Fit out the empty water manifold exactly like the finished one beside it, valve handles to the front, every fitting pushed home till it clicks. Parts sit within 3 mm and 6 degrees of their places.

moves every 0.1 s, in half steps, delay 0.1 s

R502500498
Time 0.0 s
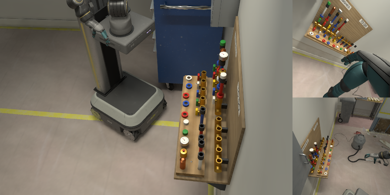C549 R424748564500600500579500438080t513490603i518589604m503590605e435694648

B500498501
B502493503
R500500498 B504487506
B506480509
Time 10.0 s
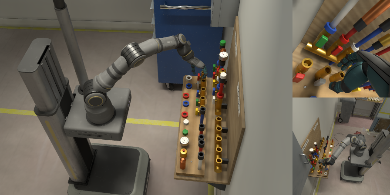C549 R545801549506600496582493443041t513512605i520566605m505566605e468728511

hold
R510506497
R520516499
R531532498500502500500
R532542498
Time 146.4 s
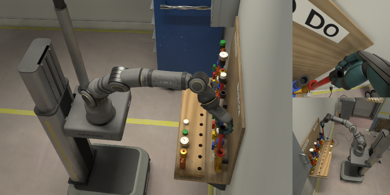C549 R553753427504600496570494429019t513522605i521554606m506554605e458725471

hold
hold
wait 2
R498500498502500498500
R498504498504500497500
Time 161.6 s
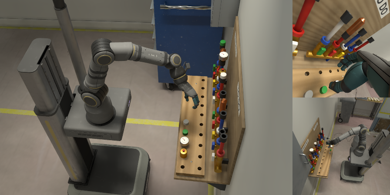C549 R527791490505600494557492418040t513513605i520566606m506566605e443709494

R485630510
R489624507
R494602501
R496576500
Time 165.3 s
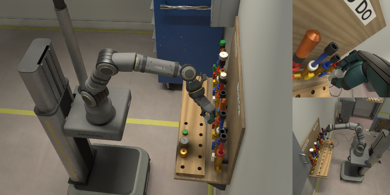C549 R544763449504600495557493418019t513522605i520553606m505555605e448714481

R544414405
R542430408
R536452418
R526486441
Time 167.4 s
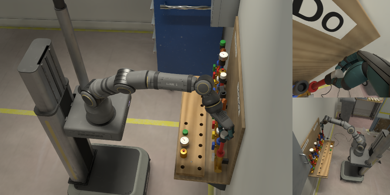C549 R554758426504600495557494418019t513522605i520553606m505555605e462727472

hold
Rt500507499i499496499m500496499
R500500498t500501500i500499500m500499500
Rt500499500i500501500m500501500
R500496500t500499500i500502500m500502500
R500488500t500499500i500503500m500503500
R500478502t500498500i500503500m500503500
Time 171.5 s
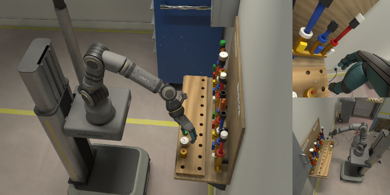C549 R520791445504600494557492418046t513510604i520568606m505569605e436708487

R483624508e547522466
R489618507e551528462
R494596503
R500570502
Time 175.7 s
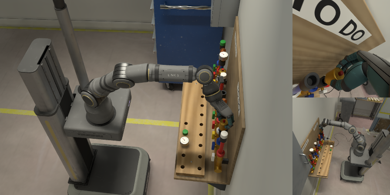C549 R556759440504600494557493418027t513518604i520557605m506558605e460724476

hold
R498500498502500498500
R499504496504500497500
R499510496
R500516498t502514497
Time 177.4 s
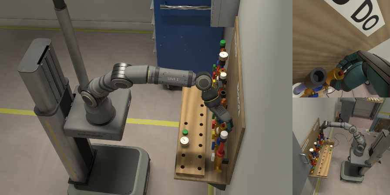C549 R556766440506600496557494418029t513516605i520558606m506558605e459723476

R500482500t500498500i500503500m500503500
R500470502t500498500i500503500m500503500
R495462507498500502500t500493500i500509500m500508500
R490464515t500495500
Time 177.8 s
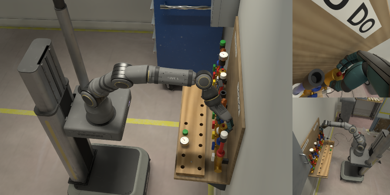C549 R556763440506600496557494418034t513514605i520561606m506562605e459723476

R483474524498500502500t500497500i500505500
R478488532
R480506528
R486520518
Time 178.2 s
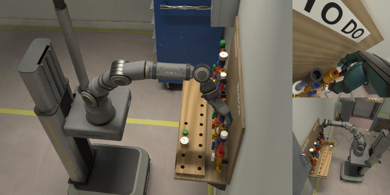C549 R553759444505600495557493418045t513510605i520568606m506568605e456719479

R493530507
R498532504
R498542502500500502500
R500550502
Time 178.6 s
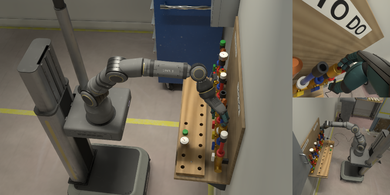C549 R551761446506600493557491418045t513510605i520568606m506569603e454718480

R500548500
Rm499497504
hold
Ri499499500m499495506
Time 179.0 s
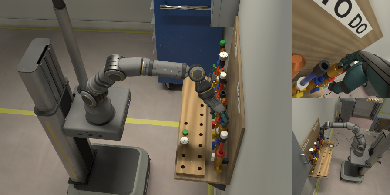C549 R551762446508599491557488419047t513510605i521569606m506571601e453717480

hold
R500540500t500497500i499503499m498498507
R502530498i499504499m498499507
R502516498
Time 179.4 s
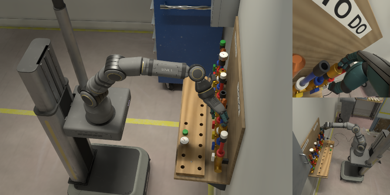C549 R551761446508599490557487419049t513509605i520570605m506571604e453717480

R502504496i500502500m498499506
R500492496i500500501m499500505
R498480498m499501503
R492472499m499502501
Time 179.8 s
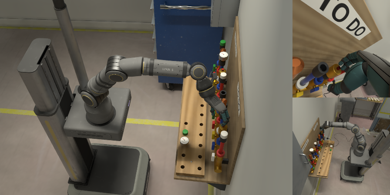C549 R551759446505600493557491418051t513508605i520572605m505570610e454718480

R474480511m500502498
R453500520m501501496
R432532530
R419558536
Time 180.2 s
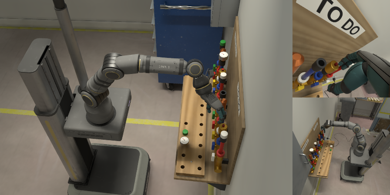C549 R545759449505600494557492418051t513508605i520572606m505571606e447713483

R417578538
R421590536
R430598532
R438604527
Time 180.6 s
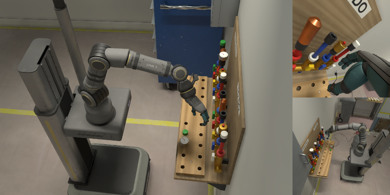C549 R531774456505600494557492418051t513508605i520572606m505571606e436708489

R449610522
R457616519
R466620516e525508481
R474620513
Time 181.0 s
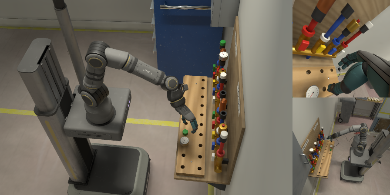C549 R523794459505600494557492418051t513508605i520572606m505571606e437708490

R483618510
R489610507
R494590503
R498564500
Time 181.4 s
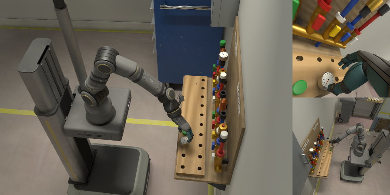C549 R520813461504600494557493418051t513508605i520572606m505571606e446712485

R500536500
hold
R500504500
hold
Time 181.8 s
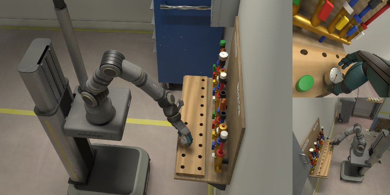C549 R520818461504600494557493418051t513508605i520572606m505571606e449714483

hold
R500510500t500503500i500498500m500497500
R500518500t500505500i500496500m500495500
R500520500m500495500
R500514498t500504500i500496500m500494500
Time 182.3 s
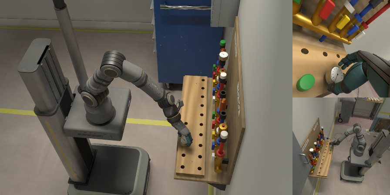C549 R520820461504600494557493418045t513510605i519569606m505568606e451715483

Rt499504500i500495500m500494500
Rt499504500m500494500
Rt500504500i501495500m500499500
Rt500499500i501494500m500500499
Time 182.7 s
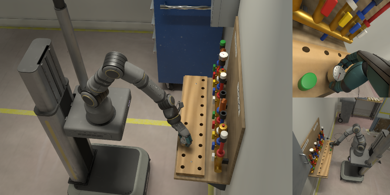C549 R520821461505600494557493418038t513513605i520564606m505563606e451715482

Ri500494500
Rt500505499i499498499m500495499
Rt501512498i499497499m500493499
R500498500t501511499i499498499m500495499
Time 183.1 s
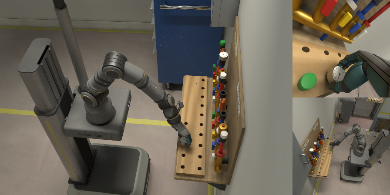C549 R520821461505600494557493418037t513513605i520562606m505562605e451715482

R500482500t501511499i500496500m500495499
R500460500i500496499
R502434500i500495499
R502414500t500511498i499495499m500494498
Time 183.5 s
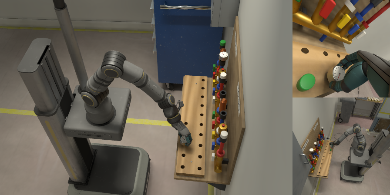C549 R520817461504600494557493418035t513514605i520562605m505562606e447713484

R506394499t500512498m500493498
R511380495t501514498i499494499
R519372496t501515497m500493498
R525370495
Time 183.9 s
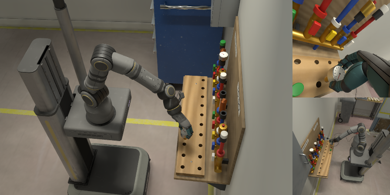C549 R521798461505600494557492418035t513514605i520562605m505562605e437708490

R533372494
R539374491m500492498
R550378490
R558384489
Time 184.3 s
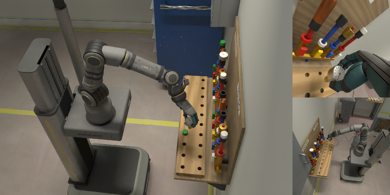C549 R527775459505600494557493418035t513514605i520562605m505562605e434707491

R570390489
R578396486e561526461
R589402483
R593410479
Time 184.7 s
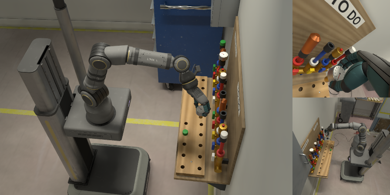C549 R539756458504600494557493418035t513514605i520562605m505562605e444711486

R591428481
R583452482
R560486487
R535510492
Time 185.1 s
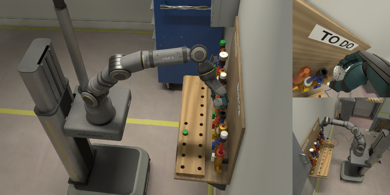C549 R555745455504600495557494418035t513514605i520562605m505562605e462723483

R517514496
hold
hold
Rt500514498
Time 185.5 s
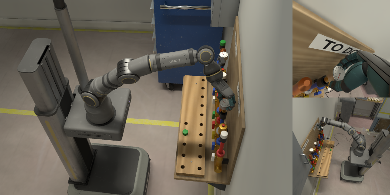C549 R558747454504600494557493418035t513514605i520562605m505562605e464725483

hold
hold
R498500498500500502500
R500504498499500506500
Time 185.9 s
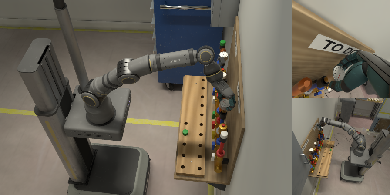C549 R558747454504600494557493418035t513514605i520562605m505562605e464725483

R500512498
R500518498
R498522498
R498526498
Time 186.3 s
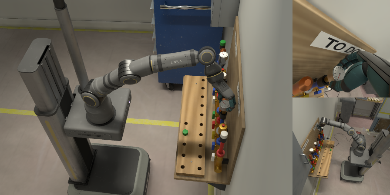C549 R558749454502600494557494418035t513514605i520562605m505562605e464725483

R500526500
R500524500
R500516498
hold
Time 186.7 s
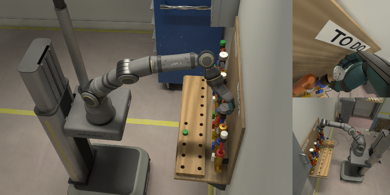C549 R558754454502600494557494418035t513514605i520562605m505562605e463724482

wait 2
R500502500t500507499i500497500m500496499
R500500500t500501500i500500501m500499500
R500498500t500499500i500501500m500501500
R500496498t500498500i500502500m500502500
R500486498t500498500i500502499m500502500
R498476500t500497500i500503500m500503500
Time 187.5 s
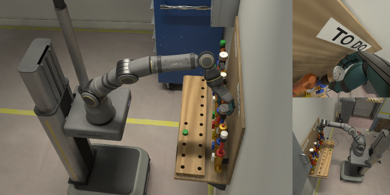C549 R558753454502600494557494418040t513512605i520564606m505564606e463724482

R493470507500500498500t500494500i500507500m500507500
R488470517500500496500t500496500
R480478528
R476488533500500496500
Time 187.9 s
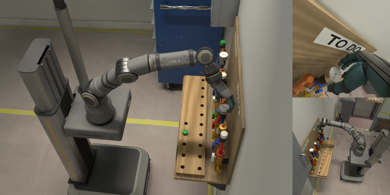C549 R556749456503600494557493418050t513507605i520571606m505570606e461722483

R478502530
R486512518
R493522509
R498528504
